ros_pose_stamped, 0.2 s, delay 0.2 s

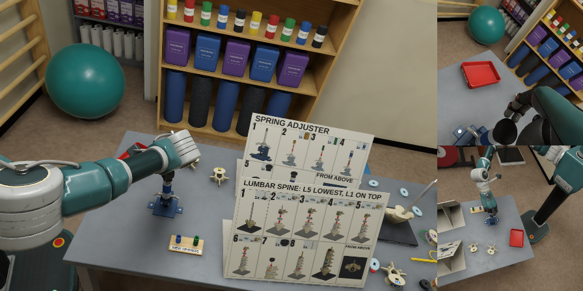R 550 -135 178, 0 0 -100, 13 99 0, 42, tips 15 18 124, 23 75 126, 6 75 126, -10 40 66, -21 39 59. Base. Camera 427 -709 846, 31 67 -67, 95 -27 16
pose: {position: {x: 0.5497, y: -0.1352, z: 0.1778}, orientation: {x: -0.066, y: -0.998, z: 0.000, w: 0.002}}
gripper: {position: 0.0422}
thumb: {thumb_x: 0.0152, thumb_y: 0.0181, thumb_z: 0.1245}
index: {index_x: 0.0233, index_y: 0.0754, index_z: 0.1257}
middle: {middle_x: 0.0058, middle_y: 0.0753, middle_z: 0.1256}
ring: {ring_x: -0.0098, ring_y: 0.0403, ring_z: 0.0661}
little: {little_x: -0.0210, little_y: 0.0392, little_z: 0.0592}
base: {forward: 0.0000, left: 0.0000, turn_left: 0.000}

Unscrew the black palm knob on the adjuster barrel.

pose: {position: {x: 0.5496, y: -0.1347, z: 0.1779}, orientation: {x: -0.094, y: -0.996, z: -0.003, w: -0.002}}
gripper: {position: 0.0423}
thumb: {thumb_x: 0.0151, thumb_y: 0.0183, thumb_z: 0.1245}
index: {index_x: 0.0233, index_y: 0.0753, index_z: 0.1257}
middle: {middle_x: 0.0065, middle_y: 0.0760, middle_z: 0.1257}
ring: {ring_x: -0.0098, ring_y: 0.0404, ring_z: 0.0663}
little: {little_x: -0.0214, little_y: 0.0386, little_z: 0.0585}
base: {forward: 0.0000, left: 0.0001, turn_left: 0.000}
